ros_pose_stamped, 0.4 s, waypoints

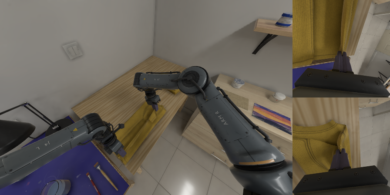R 538 -301 64, -35 -14 -92, -85 -35 38, 4. L 390 18 50, -42 -17 -89, -83 -33 46, 3. Base. Head -30 50. Camera 227 -39 671, 56 -32 -77, -50 -87 0
right_pose: {position: {x: 0.5380, y: -0.3013, z: 0.0640}, orientation: {x: 0.814, y: -0.547, z: -0.110, w: 0.161}}
right_gripper: {position: 0.0042}
left_pose: {position: {x: 0.3899, y: 0.0185, z: 0.0495}, orientation: {x: 0.804, y: -0.546, z: -0.132, w: 0.194}}
left_gripper: {position: 0.0034}
base: {forward: 0.0000, left: 0.0000, turn_left: 0.000}
head: {pan: -0.524, tilt: 0.871}

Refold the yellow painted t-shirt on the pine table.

right_pose: {position: {x: 0.5456, y: -0.2988, z: 0.0520}, orientation: {x: 0.811, y: -0.545, z: -0.121, w: 0.176}}
right_gripper: {position: 0.0040}
left_pose: {position: {x: 0.3951, y: 0.0207, z: 0.0405}, orientation: {x: 0.799, y: -0.543, z: -0.146, w: 0.215}}
left_gripper: {position: 0.0032}
